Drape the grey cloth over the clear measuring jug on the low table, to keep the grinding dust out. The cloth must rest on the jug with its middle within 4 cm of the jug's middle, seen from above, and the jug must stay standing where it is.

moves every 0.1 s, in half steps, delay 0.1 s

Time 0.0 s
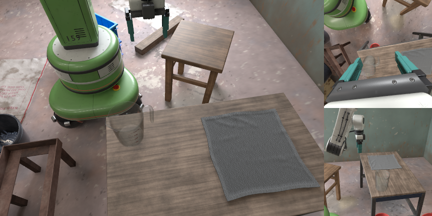C555 R488602389500600500598500518094e412563417

hold
R507500493498500500500
R522502482494498499494
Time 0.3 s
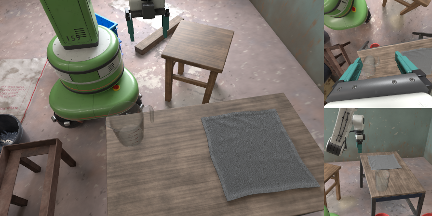C555 R489602389500600500598500518094e412563417

R541504465491496496500
R556506449489496496490
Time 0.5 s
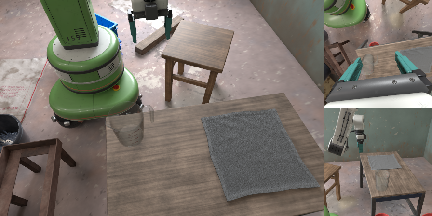C555 R493603386501600496598500519089e415564413

R564508440487496496500e556500473
R566510441487496496500e568482516
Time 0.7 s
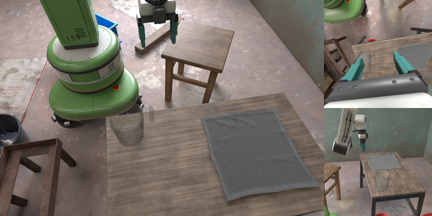C555 R499604379502600491598500521084e420564409

R569506441487494496497e579472535
R577506435487494496500e582470519
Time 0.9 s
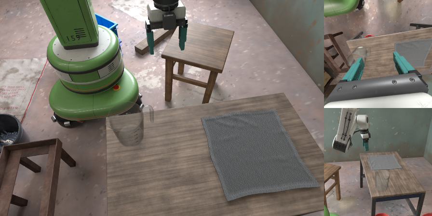C555 R506605373503599487597500523081e429561413

R582506429485494493496
R584506428483494493500
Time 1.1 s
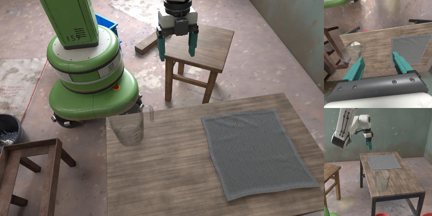C555 R515606366505598482597500525077e438558413

R584506428483494493496
R586508426485494495500
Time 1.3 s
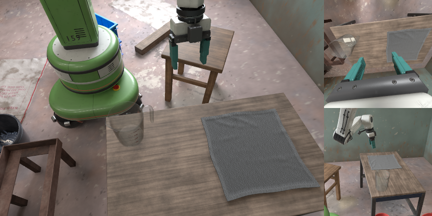C555 R523606358507597477596499527073e446555411

R586508426485494495497
R584506428483494493500
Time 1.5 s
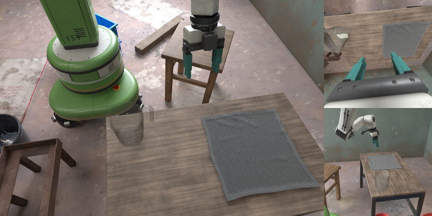C555 R532608350508596472596500528070e455551408

R582506427483494493496e573456464
R584506430483494493500e578446461
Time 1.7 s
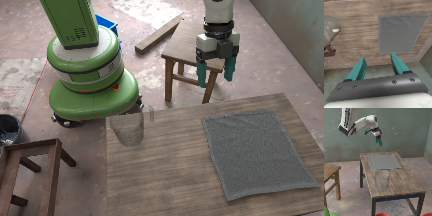C555 R541609343511594466595500530066e463546404

R581504435483494493496e570446452
R569502443485494493500e556454449
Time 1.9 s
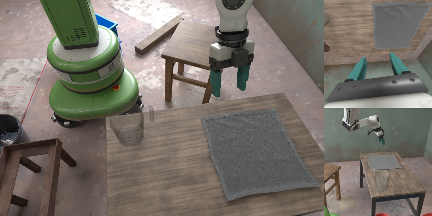C555 R549609335513591461595500532062e471540399

R558502451485494493500e541464451
R545500465487494496500e530472459
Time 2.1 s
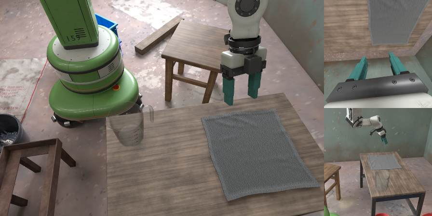C555 R555610330515589457594500534062e475536393

R533500477491496496500e522476469
R518498491
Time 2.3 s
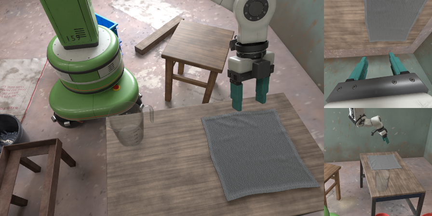C555 R558610327517587454594501535062e478533389

R506498499498498498497
R502498500500500498497
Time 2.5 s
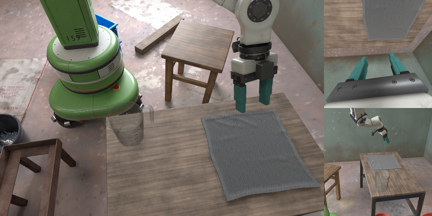C555 R559610327518587453593500536062e478533389

hold
R500498500500500500500
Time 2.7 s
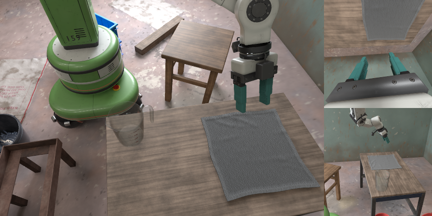C555 R559610327518587454594500535059e478533389

hold
hold
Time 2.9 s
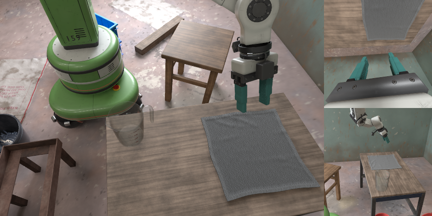C555 R559610327518587453593500536059e478533389

R500500500
R500502500
R500510500e500510500
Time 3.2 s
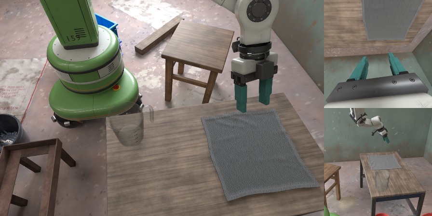C555 R559610327518587453593500536059e478533389

R500520500e500522500
R498530500e500532502
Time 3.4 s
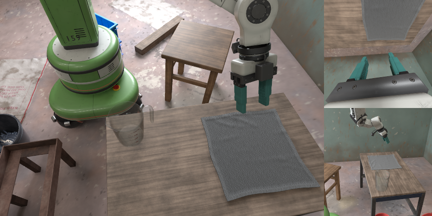C555 R559612327518587453593500536059e478535389

R500536500e500538500
R500544500e500542498
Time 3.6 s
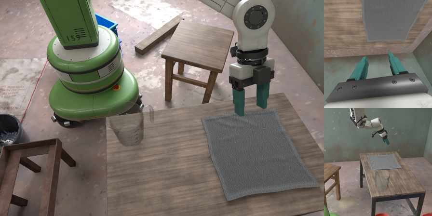C555 R559616327518587453593500536059e478539389

R500554500e499544492
R500552500e501542494
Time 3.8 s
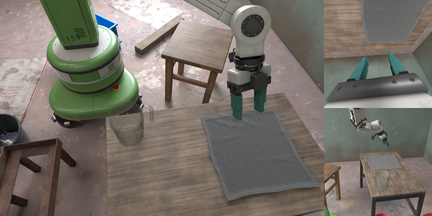C555 R559622327518587453593500536059e478544388

R500546500e500544498
R500542502e500544500
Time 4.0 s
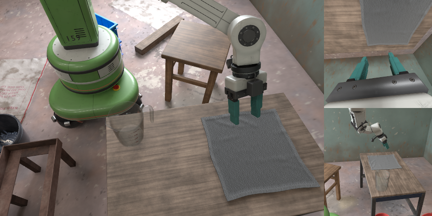C555 R559627327518587453593500536059e478548388

R500540500e500542500
R500540500e500542500
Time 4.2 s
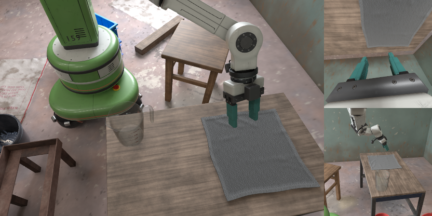C555 R559631327518587453593500536059e478553388

R500540500e500542502
R500542500e500542500
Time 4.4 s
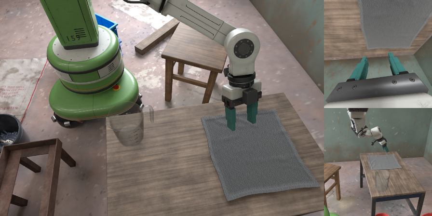C555 R559636327518587453593500536059e478557388

R500540500e500542502
R500542500e500542500
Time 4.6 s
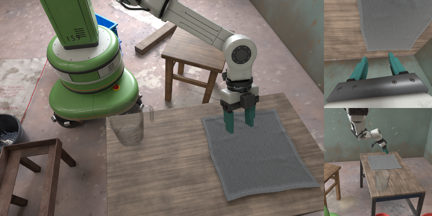C555 R559640327518587453593500536059e478562388

R500540502e500542502
R500542500e500542500
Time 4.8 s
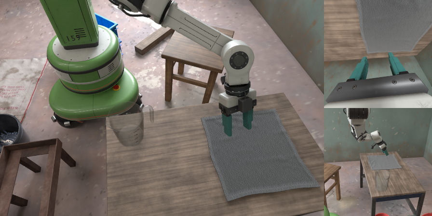C555 R559645327518587453593500536059e478566388

R500542500e500544500
R500542500e500544500
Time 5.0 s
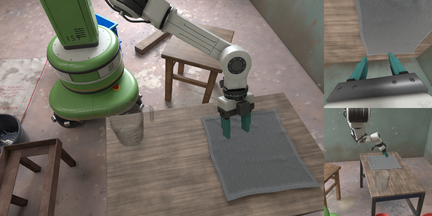C555 R559649327518587453593500536059e478571388

R500540500e500544502
R500542500e500544500
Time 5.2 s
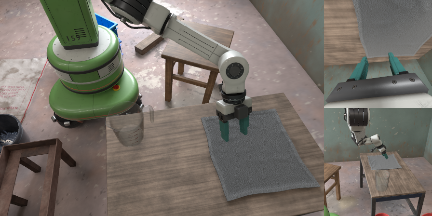C555 R559654327518587453593500536059e478576388

R500542500e500544500
R500542500e500544500
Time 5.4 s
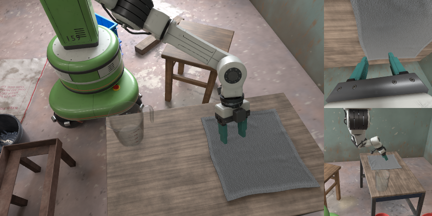C555 R559659327518587453593500536059e478580388

R500544500e500544500
R500542500e500544502
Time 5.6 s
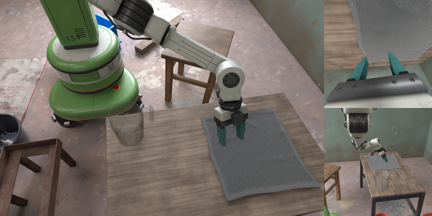C555 R559663327518587453593500536059e478585388

R500536500e499544506
R500528500e498540510
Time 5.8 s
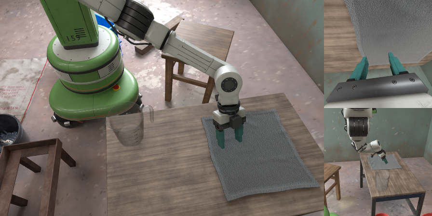C555 R559667327518587453593500536059e478590388

R498518500e499528506
hold
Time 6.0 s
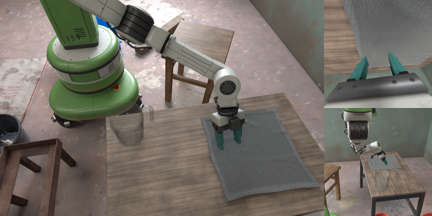C555 R559670327518587453593500536059e478593389

hold
hold
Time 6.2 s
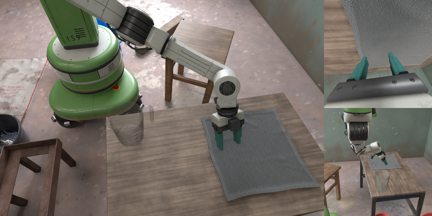C555 R559669327518587453593500536059e478593389

R500502500
hold
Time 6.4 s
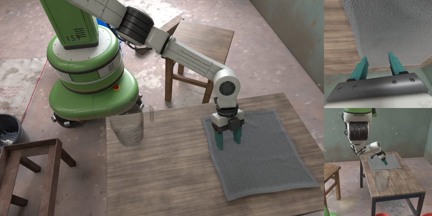C555 R559670327518587453593500536059e478593389

hold
R500502500
R500506500
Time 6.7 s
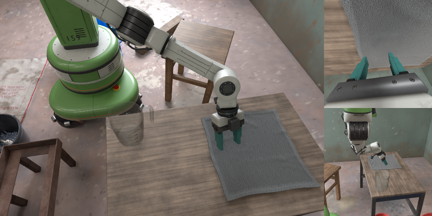C555 R559670327518587453593500536059e478593389

R500510500
R500512500
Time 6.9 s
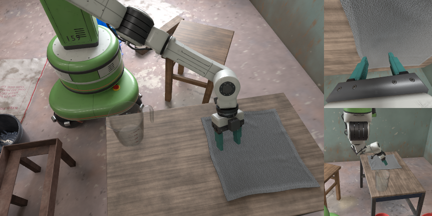C555 R559671327518587453593500536059e478593388

R500512500
R500512500
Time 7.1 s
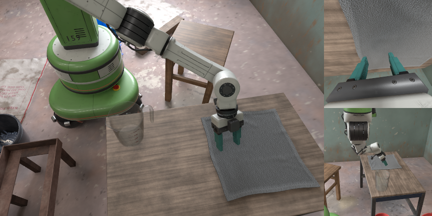C555 R559672327518587453593500536059e478593387

R500510500
R500510500
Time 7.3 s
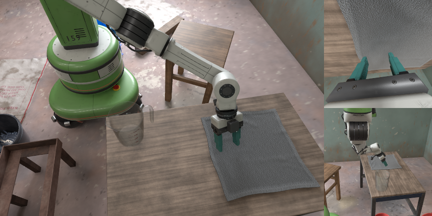C555 R559673327518587453593500536059e479593386

R500512500
R500512500
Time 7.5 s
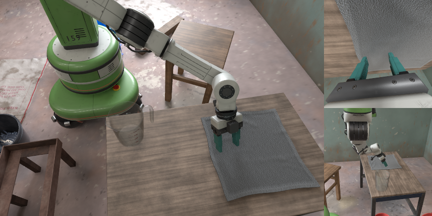C555 R559674327518587453593500536059e479593385

R500510500
R500510500
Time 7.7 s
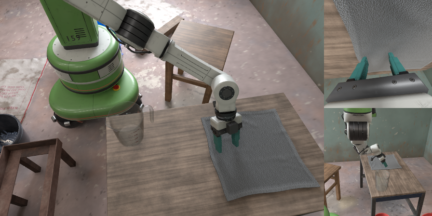C555 R559676327518587453593500536059e479592384

R500512500
R500512502
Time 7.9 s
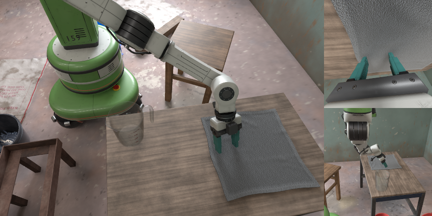C555 R559677327518587453593500536059e479592383

R500512500
R500512500
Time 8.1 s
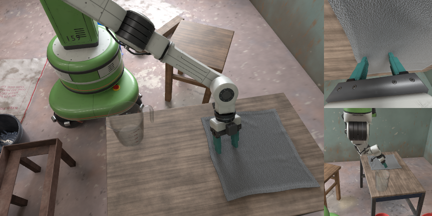C555 R559678327518587453593500536059e479592381

R500498500
R498498502
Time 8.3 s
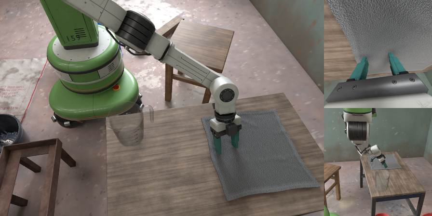C555 R560678327518586453593500536059e479591381

hold
hold
